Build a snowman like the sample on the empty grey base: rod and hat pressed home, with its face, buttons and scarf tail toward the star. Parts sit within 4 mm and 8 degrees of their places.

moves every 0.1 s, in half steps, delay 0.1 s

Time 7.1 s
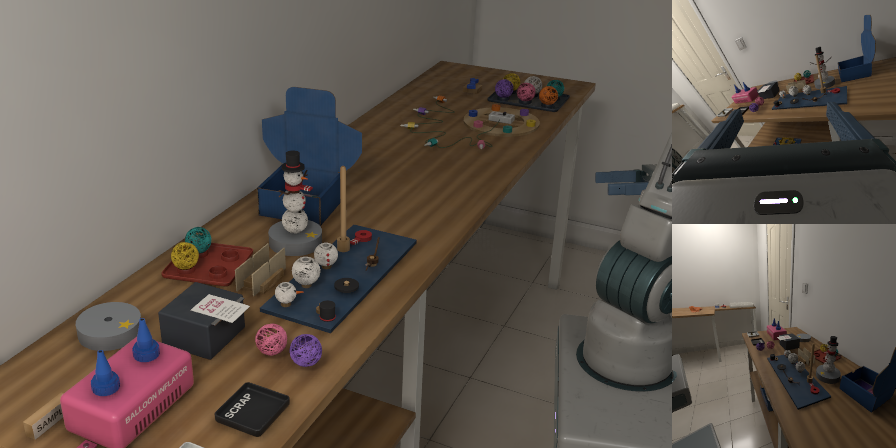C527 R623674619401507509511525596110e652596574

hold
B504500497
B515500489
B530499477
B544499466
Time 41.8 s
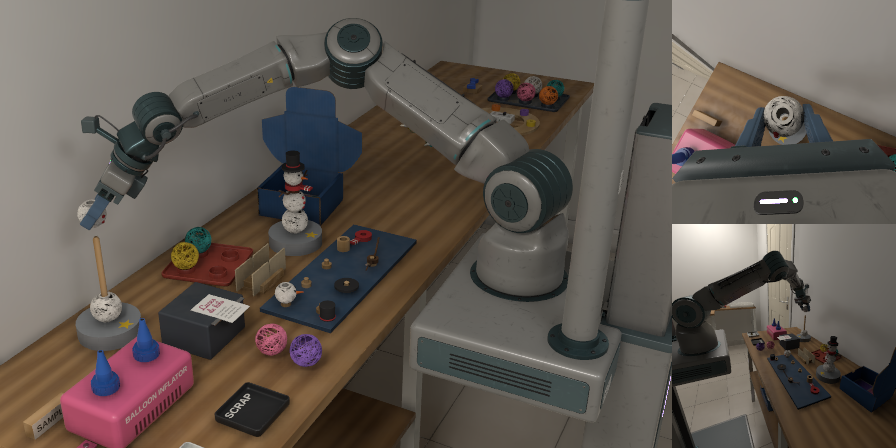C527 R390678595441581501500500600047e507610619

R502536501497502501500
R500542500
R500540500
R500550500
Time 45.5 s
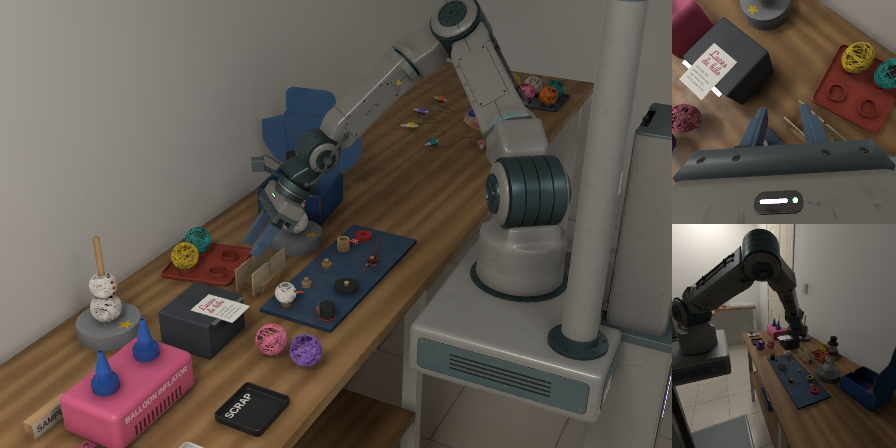C527 R460710625444580481468500595042e558609652

R600522544501486498500
R600522544499486497500
R600522544498484499500
R600522544500484500500
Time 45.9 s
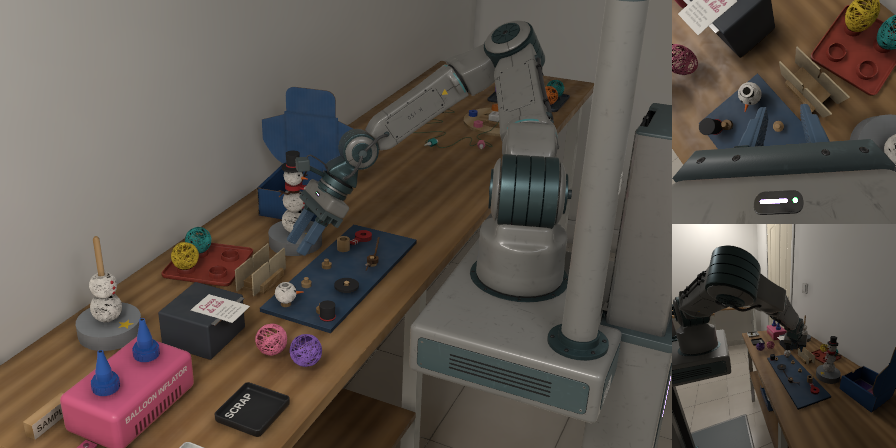C527 R482715635447581475458501591042e585622659

R600522544500486500500
R599524542501486498500
R598522544501486498500
R593520541500486500500
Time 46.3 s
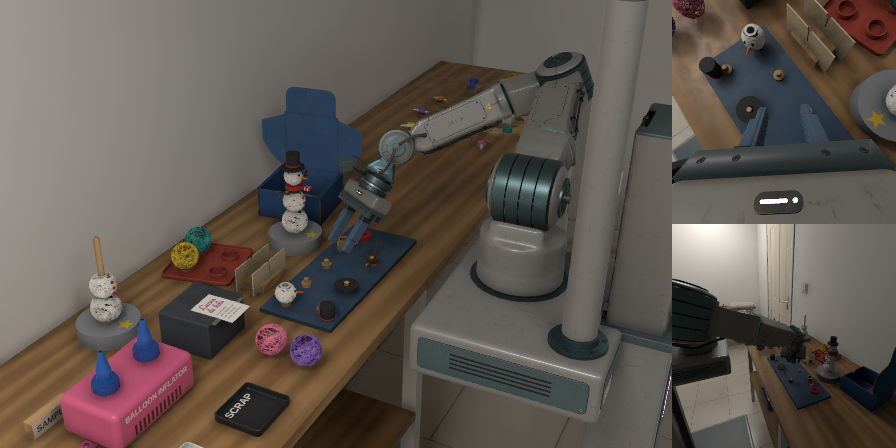C527 R503719644449581469449501586042e611636657

R575516532500490500500
R552512522500492500500
R526508512
hold
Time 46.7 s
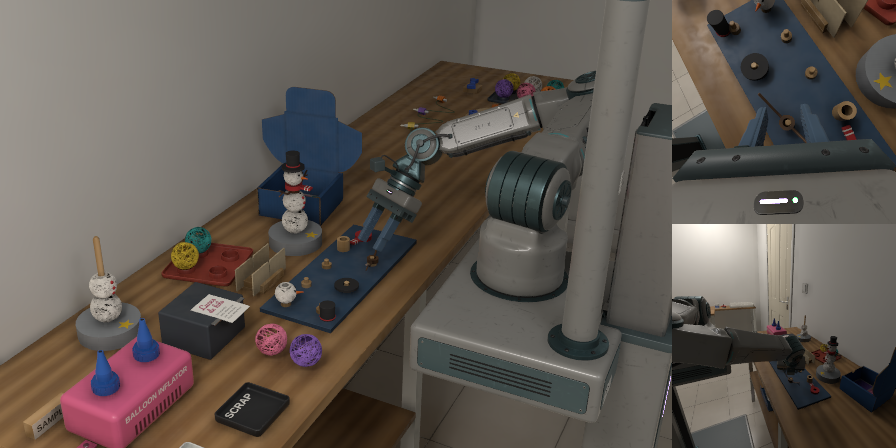C527 R517722650451580465443500582042e625644651

R500500500
hold
hold
hold
R499520502501500498500
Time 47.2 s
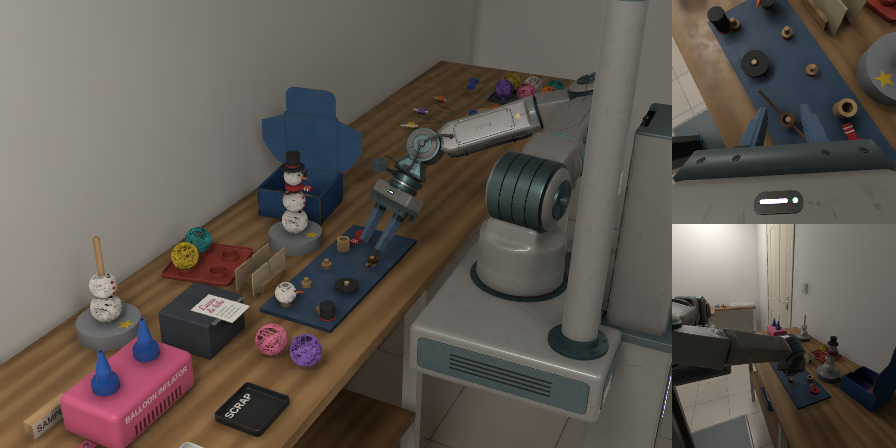C527 R517722650451580465442501582042e626644651

R500538504
R498542503
R499534502
R500520500
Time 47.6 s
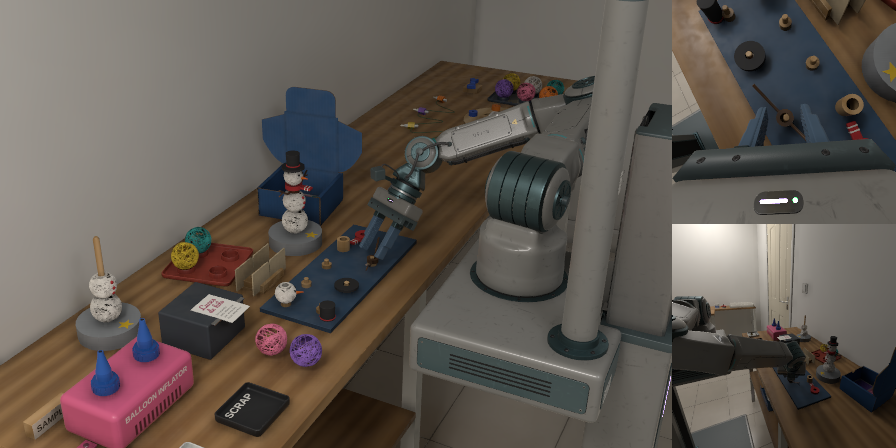C527 R517728651452581465442501582042e624647652

hold
hold
R501500498500500500480
hold
